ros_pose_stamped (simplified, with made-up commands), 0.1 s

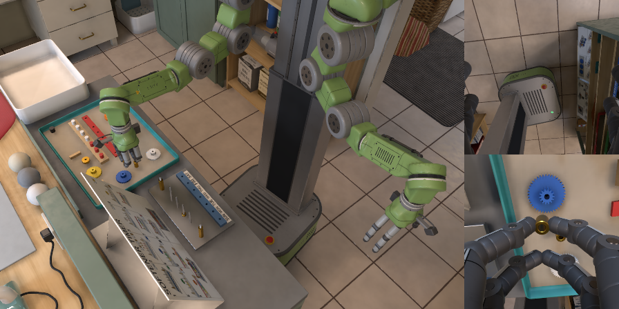R 567 -195 88, 0 0 -100, -22 -98 0, 9, tips 18 -11 147, 18 13 146, -18 6 146, -18 -6 146. L 245 555 126, 0 0 -100, 96 -29 0, 126, tips 18 74 147, 18 -74 147, -18 -74 147, -18 74 147. Base. Camera 975 592 1135, -48 -42 -77, -68 74 2
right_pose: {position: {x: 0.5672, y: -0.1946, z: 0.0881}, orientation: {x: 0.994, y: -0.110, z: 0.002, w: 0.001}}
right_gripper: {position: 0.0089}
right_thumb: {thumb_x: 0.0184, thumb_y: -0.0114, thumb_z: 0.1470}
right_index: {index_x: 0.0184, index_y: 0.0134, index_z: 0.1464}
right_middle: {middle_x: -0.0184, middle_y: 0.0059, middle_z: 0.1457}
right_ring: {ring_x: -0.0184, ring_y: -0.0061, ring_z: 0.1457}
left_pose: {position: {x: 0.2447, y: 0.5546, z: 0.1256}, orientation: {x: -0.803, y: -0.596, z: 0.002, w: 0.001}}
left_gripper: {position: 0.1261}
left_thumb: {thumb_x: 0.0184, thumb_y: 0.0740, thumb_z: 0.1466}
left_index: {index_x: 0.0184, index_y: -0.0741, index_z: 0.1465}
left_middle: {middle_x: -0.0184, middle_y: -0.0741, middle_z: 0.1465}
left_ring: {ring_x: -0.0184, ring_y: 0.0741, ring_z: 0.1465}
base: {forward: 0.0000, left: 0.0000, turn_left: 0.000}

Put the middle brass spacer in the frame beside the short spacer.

right_pose: {position: {x: 0.5594, y: -0.1338, z: 0.1069}, orientation: {x: 1.000, y: -0.003, z: 0.002, w: 0.001}}
right_gripper: {position: 0.0000}
right_thumb: {thumb_x: 0.0184, thumb_y: -0.0010, thumb_z: 0.1425}
right_index: {index_x: 0.0184, index_y: -0.0016, index_z: 0.1409}
right_middle: {middle_x: -0.0184, middle_y: -0.0062, middle_z: 0.1402}
right_ring: {ring_x: -0.0184, ring_y: 0.0059, ring_z: 0.1402}
left_pose: {position: {x: 0.2449, y: 0.5552, z: 0.1252}, orientation: {x: -0.803, y: -0.596, z: 0.002, w: 0.001}}
